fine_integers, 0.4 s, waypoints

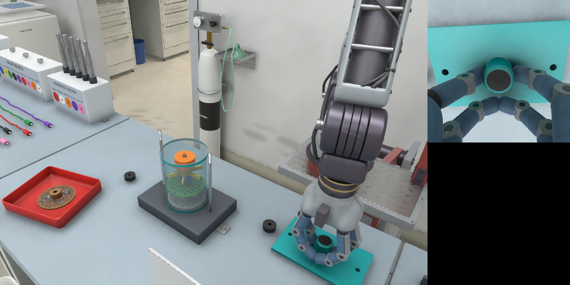R 651 100 30, 0 -1 -100, -1 100 -1, 26, tips 18 -20 146, 18 21 146, -18 5 141, -18 -5 141. Base. Camera 1080 207 511, -65 -54 -53, -64 77 0
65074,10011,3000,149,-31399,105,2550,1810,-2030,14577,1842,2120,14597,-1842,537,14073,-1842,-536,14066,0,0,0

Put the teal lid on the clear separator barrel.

65058,10003,9947,11,-31406,105,1140,1809,-388,14037,1842,-252,13724,-1842,-175,13785,-1842,64,13853,3,16,0
